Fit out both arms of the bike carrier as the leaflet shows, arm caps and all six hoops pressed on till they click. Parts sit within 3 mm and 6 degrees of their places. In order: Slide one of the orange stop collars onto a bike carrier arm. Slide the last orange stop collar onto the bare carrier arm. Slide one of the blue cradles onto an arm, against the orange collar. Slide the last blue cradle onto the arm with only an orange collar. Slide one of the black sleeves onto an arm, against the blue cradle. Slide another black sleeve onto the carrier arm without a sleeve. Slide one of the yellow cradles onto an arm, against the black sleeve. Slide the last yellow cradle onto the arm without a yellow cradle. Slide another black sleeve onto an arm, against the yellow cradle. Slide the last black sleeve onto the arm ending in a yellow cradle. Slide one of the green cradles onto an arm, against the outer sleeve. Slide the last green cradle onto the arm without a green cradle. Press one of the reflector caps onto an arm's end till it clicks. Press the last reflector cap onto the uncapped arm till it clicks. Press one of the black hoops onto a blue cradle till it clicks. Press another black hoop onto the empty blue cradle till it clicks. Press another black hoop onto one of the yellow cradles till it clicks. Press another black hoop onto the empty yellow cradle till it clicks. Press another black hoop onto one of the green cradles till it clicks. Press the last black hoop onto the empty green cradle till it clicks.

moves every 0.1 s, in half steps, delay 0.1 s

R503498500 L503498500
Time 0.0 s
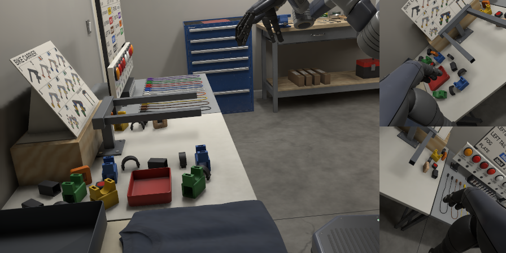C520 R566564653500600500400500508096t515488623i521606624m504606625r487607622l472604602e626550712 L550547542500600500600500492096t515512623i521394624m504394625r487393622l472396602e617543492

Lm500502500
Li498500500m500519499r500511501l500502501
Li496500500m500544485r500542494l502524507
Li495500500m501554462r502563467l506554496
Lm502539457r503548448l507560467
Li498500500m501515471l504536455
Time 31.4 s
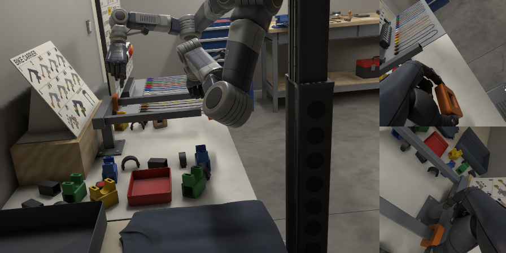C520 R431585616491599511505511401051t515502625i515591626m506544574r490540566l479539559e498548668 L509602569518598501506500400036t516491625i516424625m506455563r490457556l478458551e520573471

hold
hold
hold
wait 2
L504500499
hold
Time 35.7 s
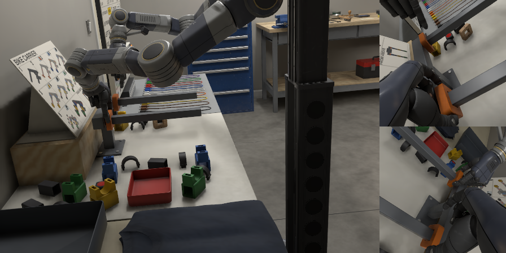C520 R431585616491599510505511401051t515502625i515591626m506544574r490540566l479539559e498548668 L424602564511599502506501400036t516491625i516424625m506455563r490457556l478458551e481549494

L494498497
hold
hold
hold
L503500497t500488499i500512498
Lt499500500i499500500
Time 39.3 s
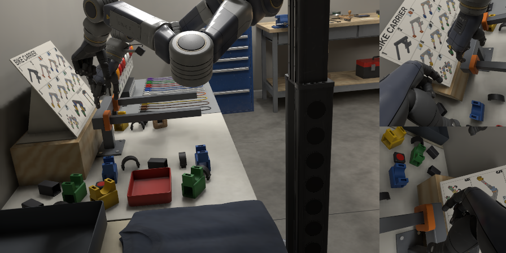C520 R425592562492598519433509426043t515507625i515586626m506544574r490540566l479539560e480552642 L433565520504600503577499436051t515498625i515408626m506456574r490460566l479461560e504542454

R503526424500538506500e477508420 L518510428499464501500
R503530424500538506500e480506414 L521510429496462501500
R505532424498538507500 L521510429496462501500
R508536424501536507500 L520512427496464501500
R511542424501536507500 L520512424496464501500
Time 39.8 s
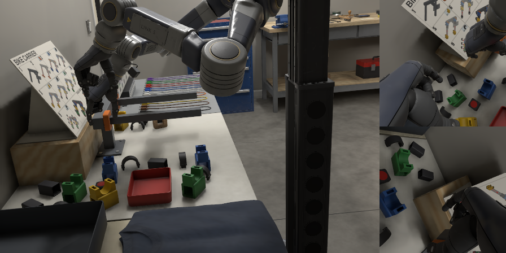C520 R425601541494597522411505454043t515507625i515586626m506544574r490540566l479539560e476554617 L438569500502600502594499467051t515498625i515408626m506456574r490460566l479461560e520546447

R514548424500538506500 L523512422499462501500e554512488
R517558430500538506500 L523512419499464501500e553510489
R515570437498534507500 L524514417496464501500e551512493
R511568457500526506500 L521512429496470501500
R508552485 L515506448497478500500
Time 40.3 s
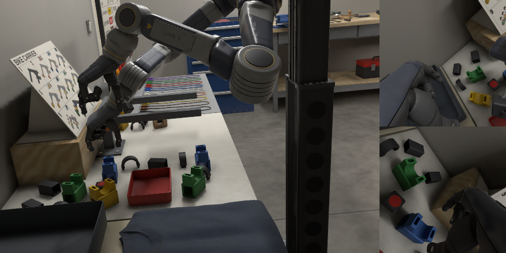C520 R429618523497597525401501485043t515507625i515586626m506544574r490540566l479539560e481554589 L443572477500600500600500500051t515498625i515408626m506456574r490460566l479461560e535550445

R503532500499502501500 L509504472499488499500
R500514506
R501502504 L501498501499500501500
hold
hold
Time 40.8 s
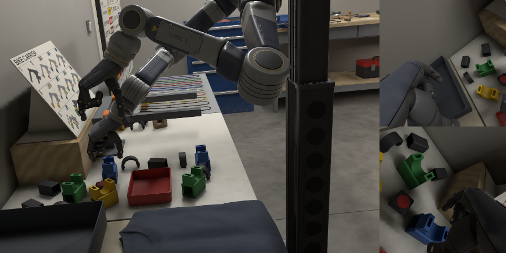C520 R429622523497597524401500486043t515507625i515586626m506544574r490540566l479539560e483555588 L444573473500600500600500506051t515498625i515408626m506456574r490460566l479461560e537551445

hold
L501498504
L501498507
hold
L501498504
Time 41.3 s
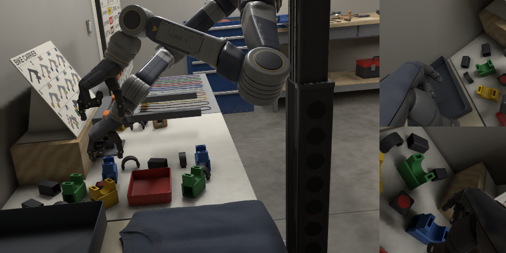C520 R429622522497597524401500485043t515507625i515586626m506544574r490540566l479539560e483555588 L444573474500600500600500506051t515498625i515408626m506456574r490460566l479461560e537551445

hold
hold
R501508504t500503500i500497500
R501520507t500504500
R501530510i500497500
R501534513t500503500i500496500
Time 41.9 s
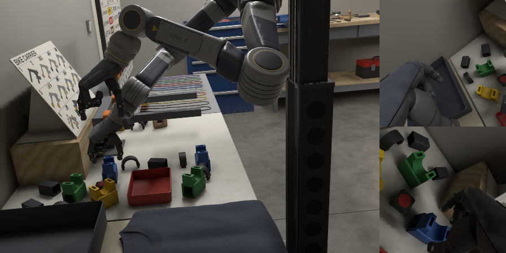C520 R429625523497597524401500485039t515510625i515584626m506544574r490540566l479539560e484556587 L444573474500600500600500506051t515498625i515408626m506456574r490460566l479461560e536551445

R501536513t500503500
R500534511t500503500i500496500
R500526508t500503500i500495500
R503516506t500504500i500495500
R504508504t500504500i500494500
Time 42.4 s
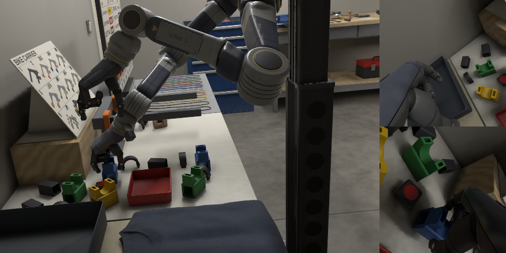C520 R428634525497597524401500485031t515515625i515577626m506544574r490540566l479539560e486559586 L444573474500600500600500506051t515498625i515408626m506456574r490460566l479461560e536551445

Rt500504500i500494500
Rt500504500i500494500
Rt500505500i500499500
Rt500505499i500494499
Rt501512498i501486497m500500497r500500498l500500498
Rt501519495i502479494r500500497l501500497
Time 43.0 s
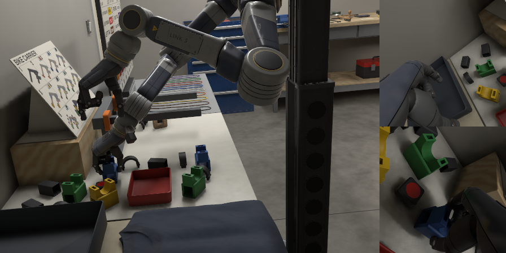C520 R428635525497597524401500485024t515519625i515572626m506544573r490540566l479539559e486559586 L444573474500600500600500506051t515498625i515408626m506456574r490460566l479461560e536551445

Rt502520495i503479494m500500497
Rt501522495i503478494m500500497r500500497l501501497
R501496504m500500497r500500497
Rm500500497l500500498
Rm500500497r499500497l500500498
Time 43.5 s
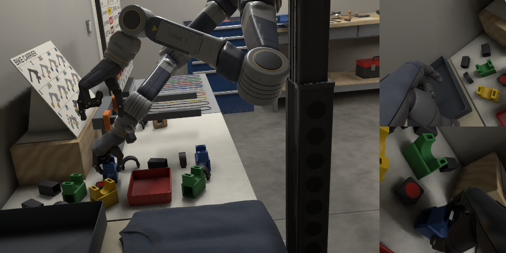C520 R428635526497597524401500486023t515519624i515570625m506544568r491540561l479540555e486559587 L444573474500600500600500506051t515498625i515408626m506456574r490460566l479461560e536551445

R501498501
Rm500500497r500501497l500501498
R501488501
R503474503e486488505
R501450501m500501498r500501499l500501499e481484515
R503422503e477482522
